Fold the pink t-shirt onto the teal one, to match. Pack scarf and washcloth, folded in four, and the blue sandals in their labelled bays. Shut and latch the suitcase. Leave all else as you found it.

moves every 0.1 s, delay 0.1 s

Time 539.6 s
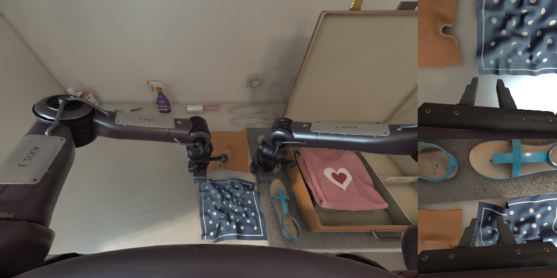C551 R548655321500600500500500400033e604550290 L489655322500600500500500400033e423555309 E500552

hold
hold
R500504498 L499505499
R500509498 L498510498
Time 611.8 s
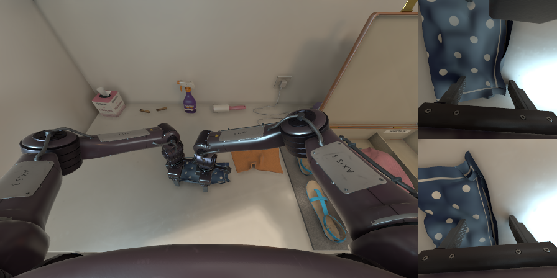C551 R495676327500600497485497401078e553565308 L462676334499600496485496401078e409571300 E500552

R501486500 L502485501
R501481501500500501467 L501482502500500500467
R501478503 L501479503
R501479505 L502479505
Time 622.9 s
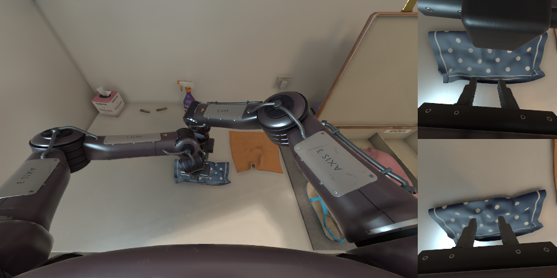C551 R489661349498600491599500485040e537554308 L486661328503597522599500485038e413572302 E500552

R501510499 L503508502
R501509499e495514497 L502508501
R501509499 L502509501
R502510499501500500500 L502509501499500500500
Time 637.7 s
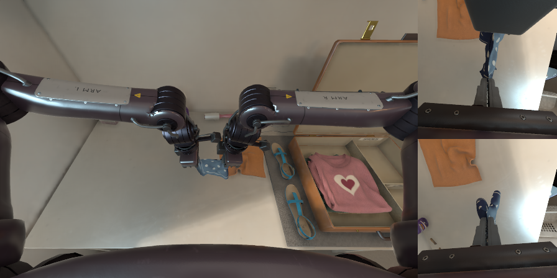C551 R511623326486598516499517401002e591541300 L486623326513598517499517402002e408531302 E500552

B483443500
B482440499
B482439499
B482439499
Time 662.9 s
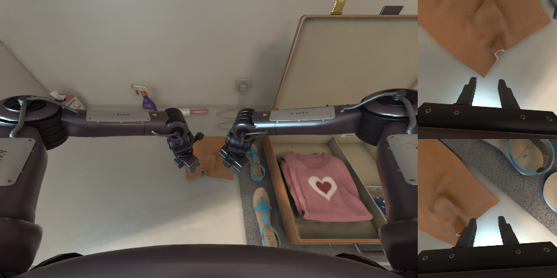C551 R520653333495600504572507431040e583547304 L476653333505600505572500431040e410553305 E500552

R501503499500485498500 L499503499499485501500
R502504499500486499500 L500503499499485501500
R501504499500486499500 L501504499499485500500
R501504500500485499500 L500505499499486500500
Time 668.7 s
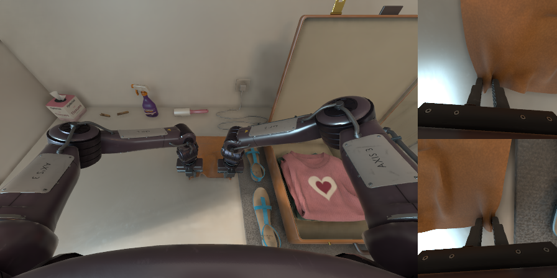C551 R521676334500600500600500500013e570556308 L477676335500600500600500499014e420570305 E500552

R501502499500500500493 L500502499500500500493
R501502498500500499493 L500502499500500500493
R501503498
L499501499
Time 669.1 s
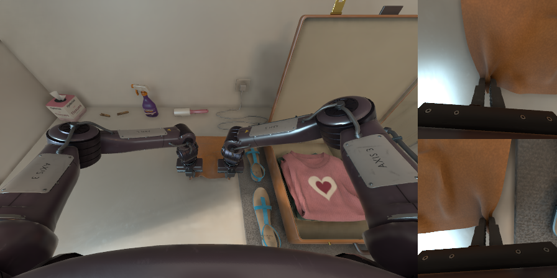C551 R521676334500600501600500500006e570556308 L477676335500600500600500500008e420570305 E500552

hold
R501503498500500500490
hold
hold
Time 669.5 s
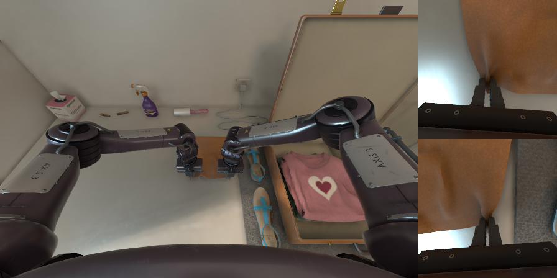C551 R521676334500600501600500500005e570556308 L477676335500600500600500500008e420570305 E500552

R501502498 L500501499
hold
hold
R501503498
hold
hold
hold
hold
R501502498
hold
hold
R501503498
hold
hold
R501502498
hold
hold
R501503498
hold
hold
hold
R501502498
hold
hold
R501503498
hold
hold
R501502498
hold
hold
hold
R501503498
hold
R501502498
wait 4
R501503498
hold
hold
R501502498
hold
hold
hold
R501503498
hold
R501502498
hold
hold
R500494498500501500500e504502499 L497492501501502500500
R499486497502503500500e509501498 L494484504502503500500
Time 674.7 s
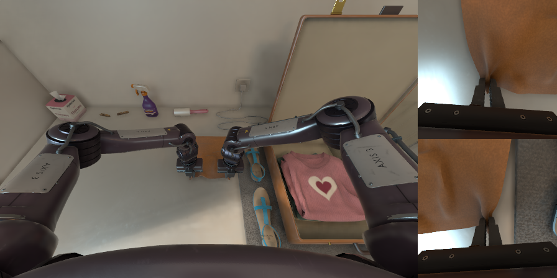C551 R521675334500600501600500499005e571556308 L476675335500600501600500498008e419569305 E500552

R496476497503504500500e510495498 L491475506504504500500
R495470497504505499500 L490469507504505500500
R495468498504505499500 L489468507504505499500
R495468498504505500500 L489469506504505499500
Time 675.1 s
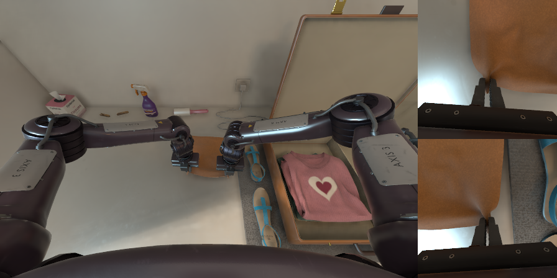C551 R518662333501600507600500491005e575552307 L471661339501600507600499491008e411562304 E500552

R496468498504505500500 L491468505504506500500
R496468498504505499500 L492467505504506500500
R497468498504505499500 L492467503504504500500e487481496
R497467499504504499500 L493467502505503500500e489481496
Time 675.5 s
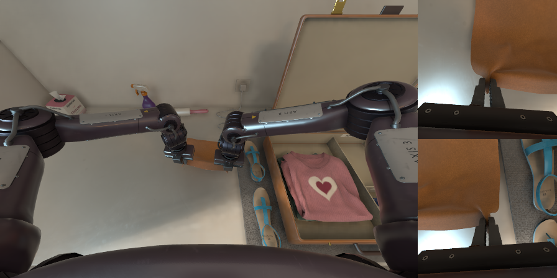C551 R516649333501599513599501485005e578545306 L469649341503599513599499484008e404554302 E500552

R497464499504503499500 L494464501505502500500
R498461500504502498500e497471498 L494461501504500500500
R498458500505501498500e495468497 L494459501504500500500
R498457500505500498500e497473496 L495458501505500500500e492475494
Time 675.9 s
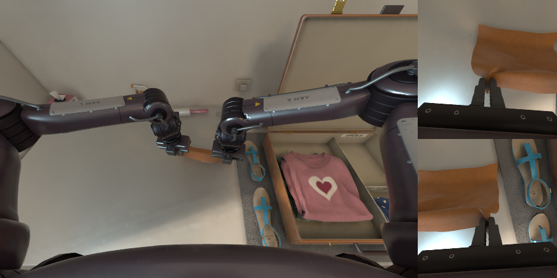C551 R515632333503598520598501483005e578533305 L467632342504598520598499481008e399546299 E500552

R498458501504500498500e497473495 L495458501505499500500e493470493
R498460501504500499500e493466492 L495459501505499500500e494470492
R497463501505501499500e491465491 L495463500505500500500e495472491
R497467500505501498500e490468490 L494467499504500500500e495474490
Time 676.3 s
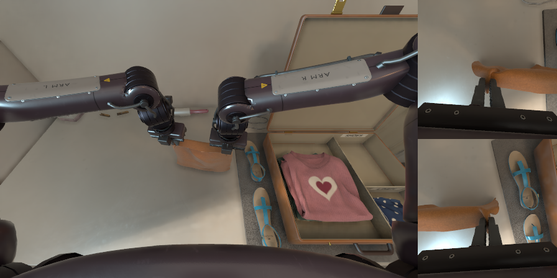C551 R513615334504596527598501483005e576519301 L465614343506596527598500481008e395534295 E500552

R496474499504500498500e488473491 L494474498504499500500e495478490
R496481497504500498500e490481493 L494480497505499500500e493486491
R496488490504501499500e491488496 L493488491504499500500e490495490
R495494482504501499500e488486495 L493494482504500500500e488500488
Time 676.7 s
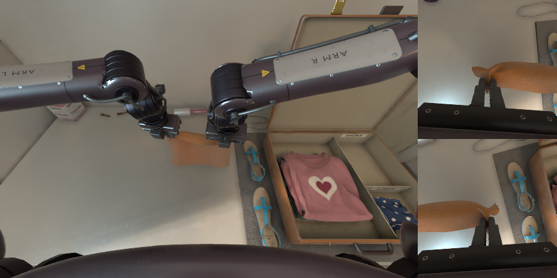C551 R510606333506594533598500483005e573510298 L462605341506594533598500482008e391527290 E500552

R494497469504500499500e484483494 L493496470504500500500e485501485
R495497459503500499500e484485495 L492497459503499500500e484501484
R497498462503500499500e483486494 L494498462503499500500e487501486
R499501472502501499500e485491496 L497501473503500500500
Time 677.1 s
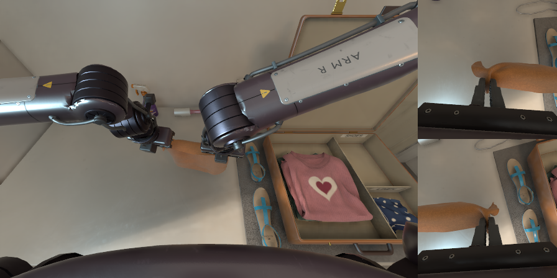C551 R508604319506592539599501483005e566503296 L460604327508592539598500482008e385528283 E500552

R501509488500501499500e490501502 L499509489500500500500
R503518502498500500500e496510508 L501517503498499501500
R504522509497500500500 L502521510497499501500
R504519509497501500500 L502519510498500501500
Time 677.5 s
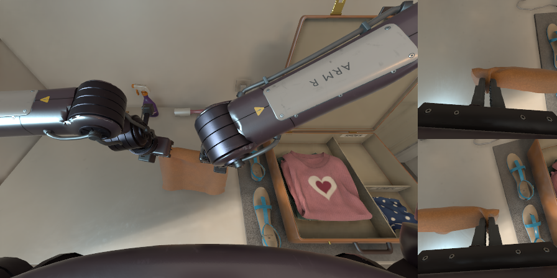C551 R508611318506593537599500483005e564505298 L460610326507592538598499482008e385530284 E500552

R503511503 L501511504499500501500
hold
R502500497
R502500498
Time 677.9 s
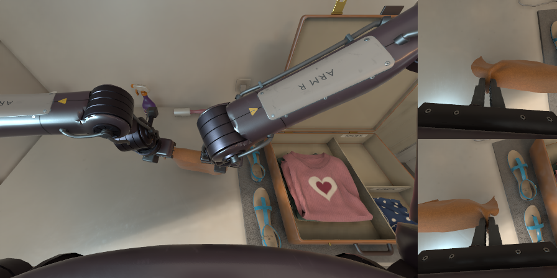C551 R508613319506593536598500483005e564507299 L460613327507593537598500481008e386531285 E500552

hold
hold
hold
hold
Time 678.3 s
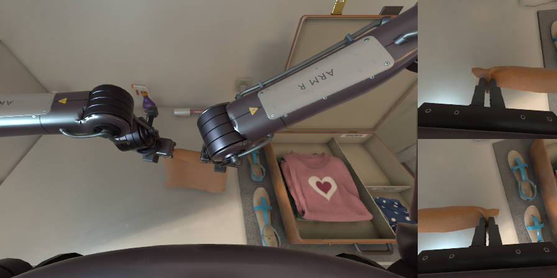C551 R508613319506593536598500483005e564507298 L460613327507593537598500481008e386531285 E500552

hold
hold
hold
hold
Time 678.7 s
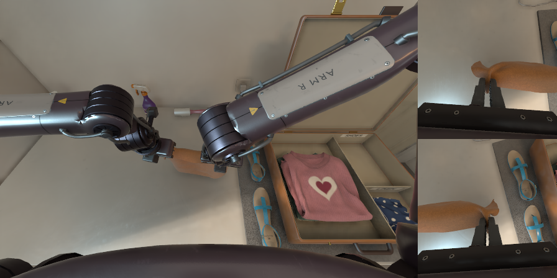C551 R508613319506593536598500483005e564507299 L460613327507593537598500481008e386531286 E500552

hold
hold
hold
hold
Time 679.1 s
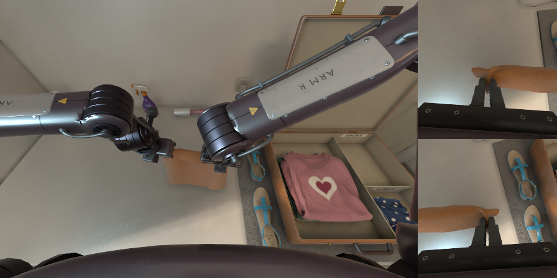C551 R508613319506593536598500483005e564507299 L460613327507593537598500481008e386531285 E500552

hold
hold
hold
hold
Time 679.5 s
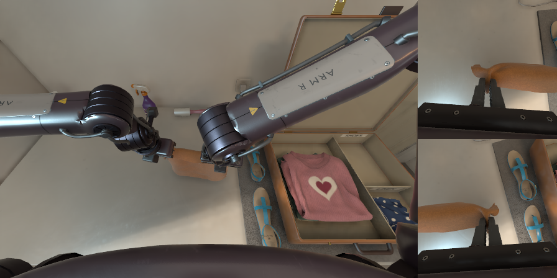C551 R508613319506593536598500483005e564507299 L460613327507593537598500481008e386531285 E500552

hold
hold
hold
hold
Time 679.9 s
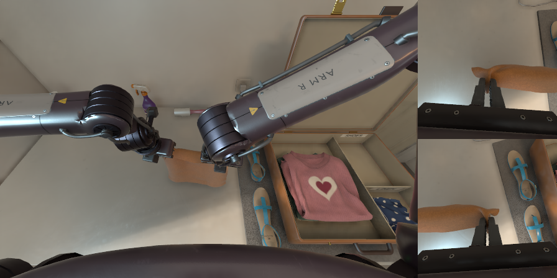C551 R508613319506593536598500483005e564507299 L460613327507593537598500481008e386531285 E500552

hold
hold
hold
hold
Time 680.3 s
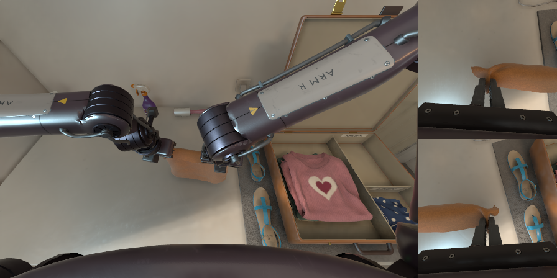C551 R508613319506593536598500483005e564507299 L460613327507593537598500481008e386531285 E500552

hold
hold
hold
hold
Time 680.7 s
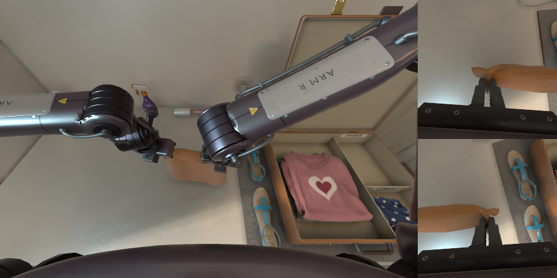C551 R508613319506593536598500483005e564507299 L460613327507593537598500481008e386531285 E500552

hold
hold
hold
hold
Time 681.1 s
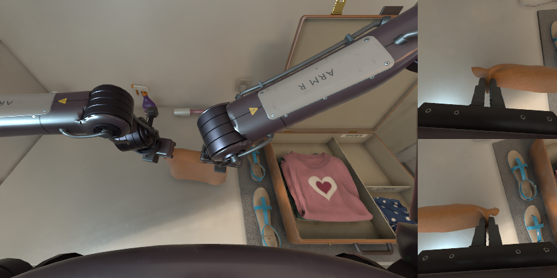C551 R508613319506593536598500483005e564507299 L460613327507593537598500481008e386531285 E500552

hold
hold
hold
hold
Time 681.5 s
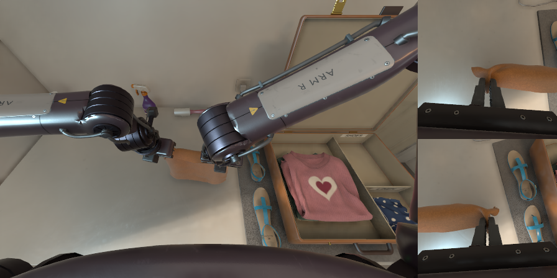C551 R508613319506593536598500483005e564507299 L460613327507593537598500481008e386531285 E500552

hold
hold
hold
hold
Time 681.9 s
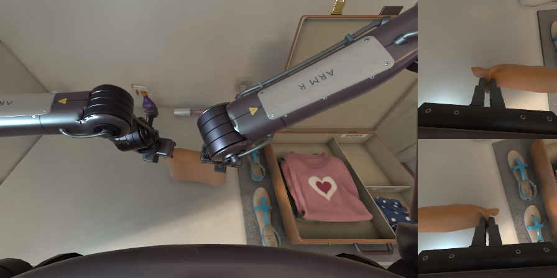C551 R508613319506593536598500483005e564507299 L460613327507593537598500481008e386531285 E500552

hold
hold
hold
hold
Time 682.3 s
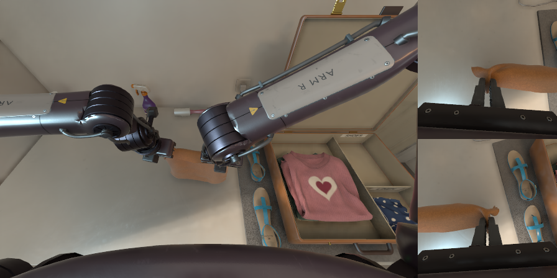C551 R508613319506593536598500483005e564507299 L460613327507593537598500481008e386531285 E500552

hold
hold
hold
hold
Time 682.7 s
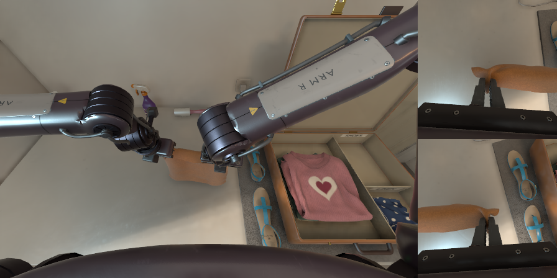C551 R508613319506593536598500483005e564507299 L460613327507593537598500481008e386531285 E500552

hold
hold
hold
hold
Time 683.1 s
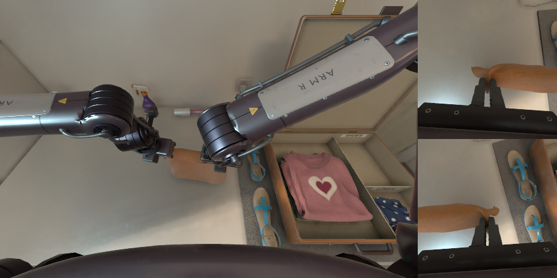C551 R508613319506593536598500483005e564507299 L460613327507593537598500481008e386531285 E500552

hold
hold
hold
hold
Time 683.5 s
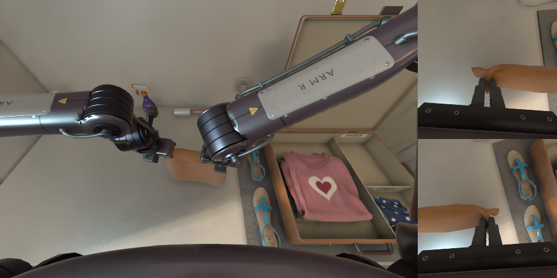C551 R508613319506593536598500483005e564507299 L460613327507593537598500481008e386531285 E500552

R503506500 L500506502
R503511503 L500512506500499501500
R504515507 L501516509
R505518510500501499500 L501518512500499501500
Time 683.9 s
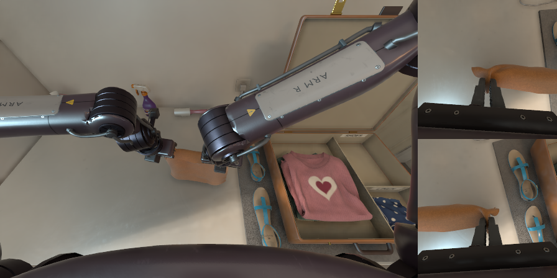C551 R508617321506593536598500483005e564510300 L460617330507593537598500482008e387533287 E500552

R506518512 L502518514
R506517514 L502517515499499501500
R506516516499500500500 L502516516
R506516517 L502515517499499501500
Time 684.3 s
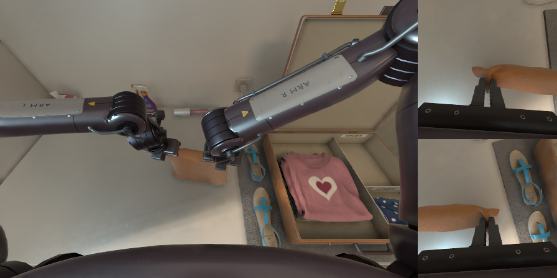C551 R510624327506593536598500482005e564515303 L461625336506593536598500482008e390537291 E500552

R507516518499500499500e499510505 L502515518e511504510
R506516518498500499500e498509504 L502515519499500501500
R506515518e500512505 L502516518
R506516517499501500500e504519507 L502516517499499501500
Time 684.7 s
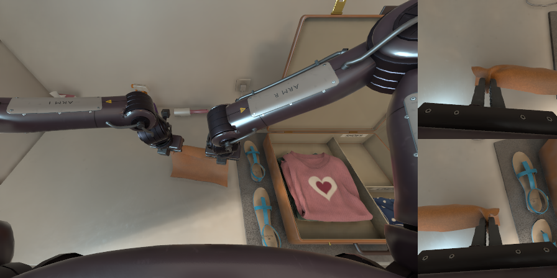C551 R511632336506594534599500483005e564519304 L463632345506594534598500482008e394539295 E500552

R506516516498501500500e507523507 L501515517498499501500
R506517516497500500500e505522506 L502516517497499501500
R506517516497500500500e504523506 L502517517497500501500
R506516516497501500500e506523505 L501517517497500501500
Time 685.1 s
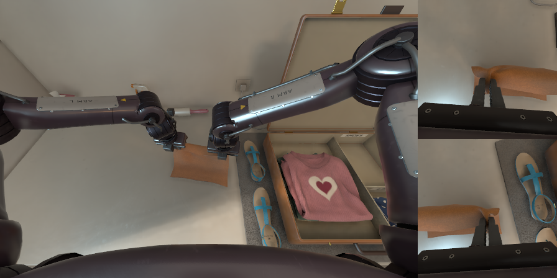C551 R512638343505595531599500483005e566528307 L464638352506595530598500482008e400542299 E500552

R506516516497501500500e501522505 L501516516497499501500
R506516516497500500500 L501516515497499501500
R506515514497500500500e499517503 L501515515498500501500
R506514512e500521503 L500514513498500502500
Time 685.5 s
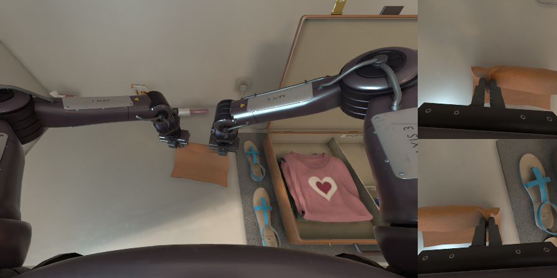C551 R514645350504596526599500483005e567535308 L465645359505597526598499482008e406545303 E500552

R505511510498501499500e499517502 L500510511
R505509507 L500508507499499501500
R504505503 L498505503
R503501500500500500500
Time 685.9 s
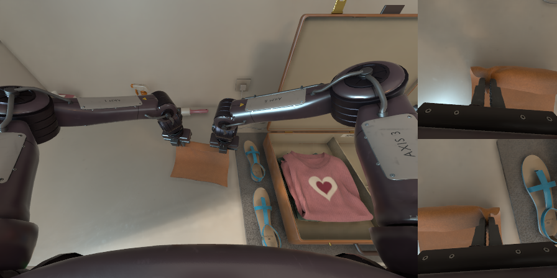C551 R514648353504597524598500482005e567539309 L466648362505597524598500482008e410547304 E500552

R503500499
hold
L498500500
R503503497498501499500 L498502497499499501500
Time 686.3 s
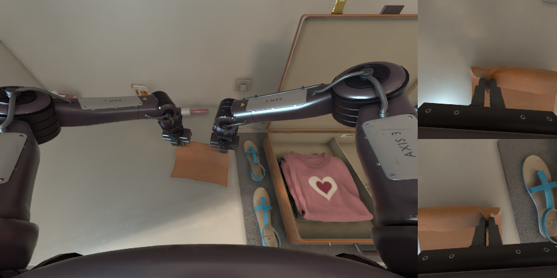C551 R514648354504597525599501483005e567539309 L466648363505597524598500482008e410547305 E500552

R502506491496501499500 L497505491497500502500
R502509484495501500500 L496509485495500502500
R501513479493501500500 L496513479494500502500
R501516477492501500500 L495515477493499503500
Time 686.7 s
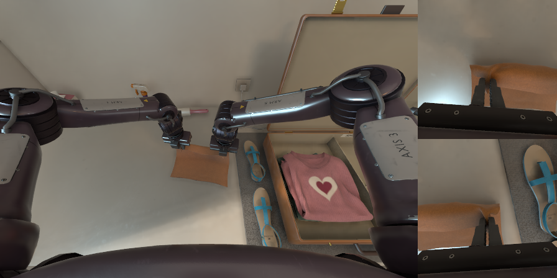C551 R514652348503598517598500482005e567542309 L466651357504598517598500482008e410549305 E500552

R500517476492501500500 L495517477492499503500e508506503
R501518477492500500500 L495519478493499502500
R501520479493500501500 L495520479493500502500
R500521480493501501500 L494521480493500502500
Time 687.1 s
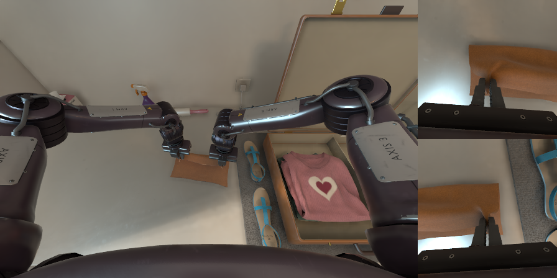C551 R512659339501600506598500482005e567547309 L464660348501600507598500482008e411552305 E500552

R500521481493501500500 L495521482493499502500
R501521483493500500500 L495521483494499502500
R501521485494500500500 L495520485494500502500
R501518487495500500500 L495518488495500502500
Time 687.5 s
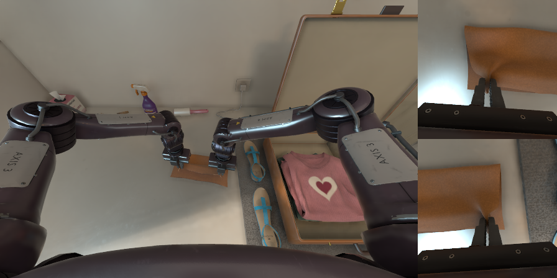C551 R511668332500600497598500482005e565554309 L463668341500600497598500482008e414558305 E500552

R502514491496500500500 L496515491496500502500
R503510493 L497510494
R503506496
L497501498
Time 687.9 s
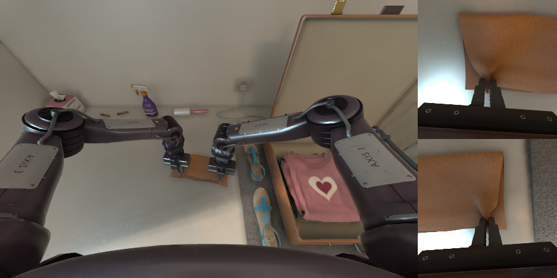C551 R511673330499600493598500482005e564557309 L463673339499600493598500482008e415560305 E500552

hold
hold
R503502495499500499500 L497502497500499502500
R503502493 L496503494
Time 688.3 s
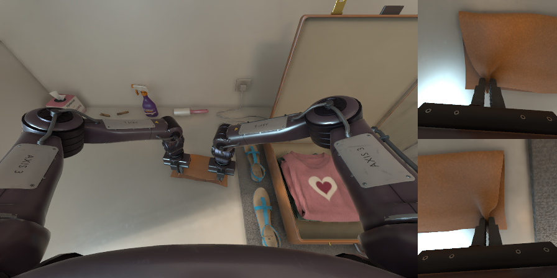C551 R511673329499600493598500482005e564557309 L462673338499600493598500482008e415560305 E500552

R503502493 L497503493
R503502494 L497502495
hold
hold
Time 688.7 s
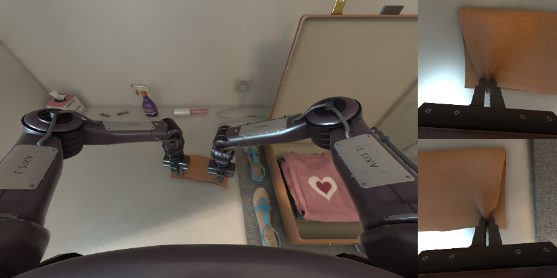C551 R510673328499600493598500482005e565557309 L462673337499600493598500483008e414561305 E500552

hold
L500499499500500500500
hold
hold
hold
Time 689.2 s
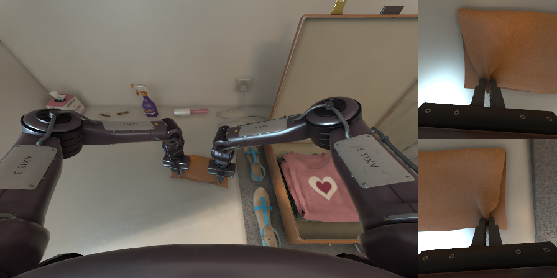C551 R511673327499600493598500482005e565557309 L463673337499600493598499482008e414561305 E500552

R503501500500501500512 L497501499500500501508
R503501500500501500524 L495501499500500502520
hold
R503501499500500499500
hold
